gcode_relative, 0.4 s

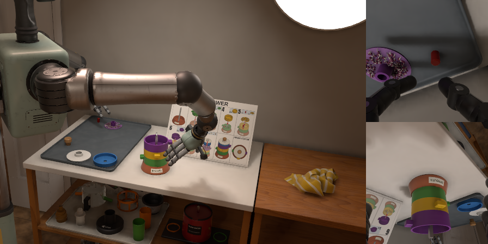R 604 -84 168, -4 54 -84, -100 -7 0, 126, tips 0 -75 145, 23 74 147, 0 74 147, -23 74 147. L 537 702 84, 34 4 -94, -12 99 0, 24, tips 0 22 145, 23 -103 129, 0 -20 146, -23 -102 130. Base. Camera -217 -1292 937, 51 76 -39, 84 -53 6

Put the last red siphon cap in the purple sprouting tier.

T2 G91 G1 X-1.3 Y10.5 Z-17.1 A0.1 B0.1 C1.4 S25.0
